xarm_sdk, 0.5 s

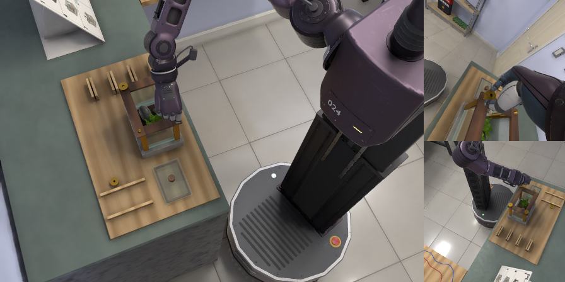R 303 -330 1050, -1 0 -100, 48 88 0, 11, tips 13 21 104, 13 53 106, 5 38 53, -9 36 47, -18 36 43. Base. Camera 592 127 2066, -28 -31 -91, -77 64 2
arm.set_servo_cartesian([303.0, -330.0, 1050.1, 179.9, -0.4, 151.1])
arm.set_gripper_position(121)
arm.move_thumb(12.8, 21.3, 104.4)
arm.move_index(13.4, 53.1, 105.5)
arm.move_middle(5.4, 37.7, 52.7)
arm.move_ring(-8.6, 35.8, 46.7)
arm.move_little(-18.4, 35.5, 42.9)
base.move(0.0, 0.0, 0.0)

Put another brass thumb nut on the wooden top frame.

arm.set_servo_cartesian([303.1, -331.3, 1045.2, 179.9, 0.0, 135.4])
arm.set_gripper_position(0)
arm.move_thumb(14.1, 30.4, 102.4)
arm.move_index(14.7, 43.3, 102.5)
arm.move_middle(5.4, 37.2, 53.0)
arm.move_ring(-8.9, 35.1, 47.1)
arm.move_little(-18.1, 35.6, 43.0)
base.move(-0.1, 0.1, 0.0)
